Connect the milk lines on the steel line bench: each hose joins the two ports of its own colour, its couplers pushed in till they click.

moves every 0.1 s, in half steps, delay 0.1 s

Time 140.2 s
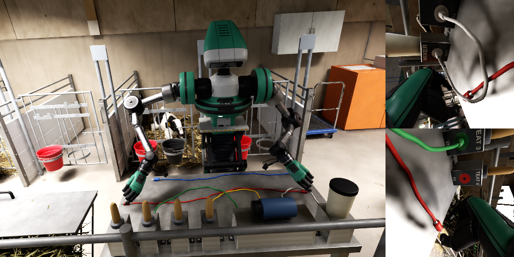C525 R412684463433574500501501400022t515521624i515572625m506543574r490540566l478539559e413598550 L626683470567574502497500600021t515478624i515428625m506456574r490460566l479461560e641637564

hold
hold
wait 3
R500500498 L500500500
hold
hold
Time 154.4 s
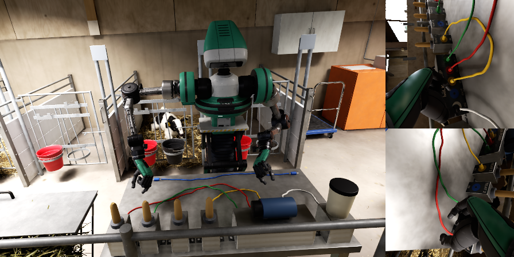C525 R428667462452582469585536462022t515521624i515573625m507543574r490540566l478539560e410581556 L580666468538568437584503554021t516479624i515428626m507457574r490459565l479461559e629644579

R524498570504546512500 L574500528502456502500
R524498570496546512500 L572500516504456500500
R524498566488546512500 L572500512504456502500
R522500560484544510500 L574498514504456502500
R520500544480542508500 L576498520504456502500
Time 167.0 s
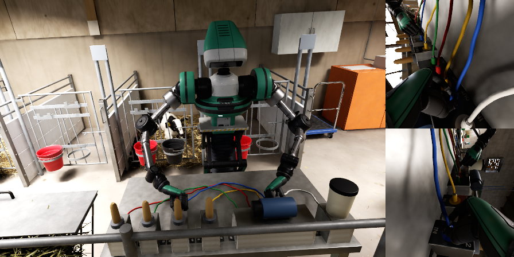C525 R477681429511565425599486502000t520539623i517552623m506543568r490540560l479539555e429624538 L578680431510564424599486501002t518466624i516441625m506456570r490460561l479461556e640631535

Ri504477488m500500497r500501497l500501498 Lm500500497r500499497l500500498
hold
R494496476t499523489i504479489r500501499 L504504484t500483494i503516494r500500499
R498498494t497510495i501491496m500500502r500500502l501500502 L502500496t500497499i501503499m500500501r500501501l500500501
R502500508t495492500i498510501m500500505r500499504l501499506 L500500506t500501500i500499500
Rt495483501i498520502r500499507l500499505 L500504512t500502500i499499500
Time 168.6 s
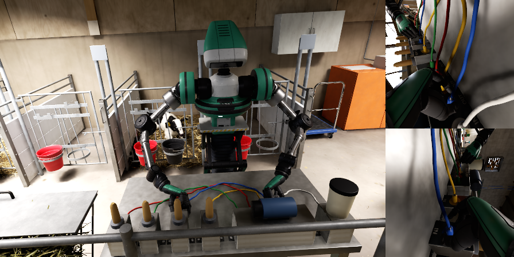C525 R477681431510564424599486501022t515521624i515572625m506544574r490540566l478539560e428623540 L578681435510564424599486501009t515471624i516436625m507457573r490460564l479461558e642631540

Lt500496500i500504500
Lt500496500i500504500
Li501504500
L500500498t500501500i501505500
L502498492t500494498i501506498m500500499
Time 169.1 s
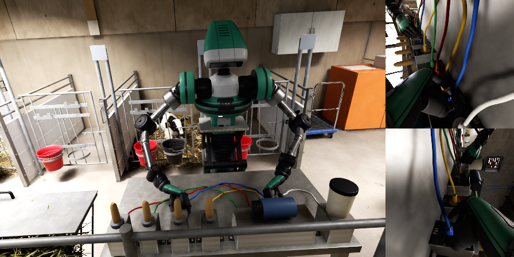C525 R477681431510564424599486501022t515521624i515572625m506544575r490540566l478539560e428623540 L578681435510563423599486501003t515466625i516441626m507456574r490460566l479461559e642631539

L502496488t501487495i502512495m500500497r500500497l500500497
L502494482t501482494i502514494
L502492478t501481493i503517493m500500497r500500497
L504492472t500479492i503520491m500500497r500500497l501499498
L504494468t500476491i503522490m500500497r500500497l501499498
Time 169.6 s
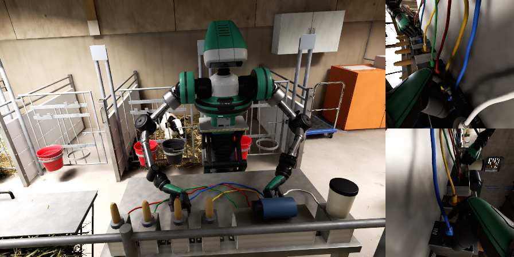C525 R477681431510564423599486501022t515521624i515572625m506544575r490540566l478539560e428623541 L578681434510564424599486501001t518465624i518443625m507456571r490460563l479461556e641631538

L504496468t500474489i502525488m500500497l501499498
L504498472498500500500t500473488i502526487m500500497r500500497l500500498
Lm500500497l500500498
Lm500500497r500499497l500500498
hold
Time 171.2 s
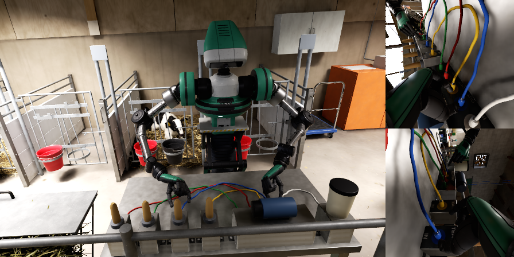C525 R476671441517562423595470497041t515509624i515585625m506544575r490540566l478539560e422619550 L578670444510564423599486501017t517476624i517431625m507457569r491459561l479461555e646629544

R486456588500500502500 L512460576m500500504r499500502l500500502
R490466574500496520500 L512470570r499500502l500500502
R496478556500492528500e470426528 L510478560
R496488538500492526500e480442514 L508484544r500500502l500500502
R498492524500496520500 L506490530r500500502
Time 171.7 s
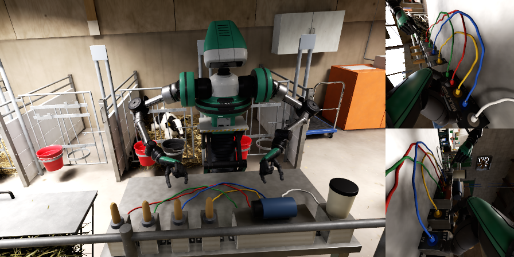C525 R473662460513563424598479500041t515509624i515585625m506544575r490540566l478539560e415606567 L581661462510564423599486501040t515491625i516415626m507457574r490460564l479461558e657617556

R500496512500498510500 L504494516r500500502
R502498504
hold
hold
hold
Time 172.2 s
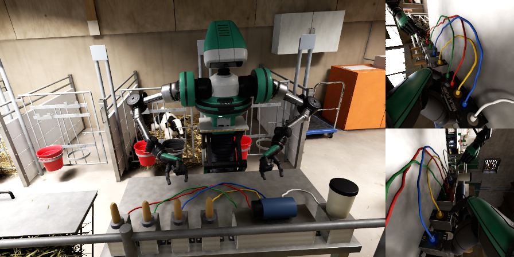C525 R473661463510564424599486501041t515509624i515585625m506544575r490540566l478539560e413600568 L582660465510564424599486501040t515491625i516415626m507457574r490460566l478461559e660613559

hold
L500500500
hold
hold
hold
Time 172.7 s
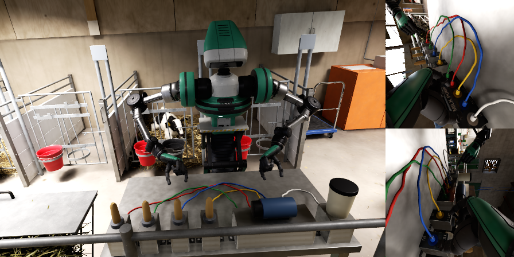C525 R473661463510564424599486501041t515509624i515585625m506544575r490540566l478539560e413600568 L582660465510564424599486501040t515491625i516415626m507457574r490460566l478461559e660614559

done
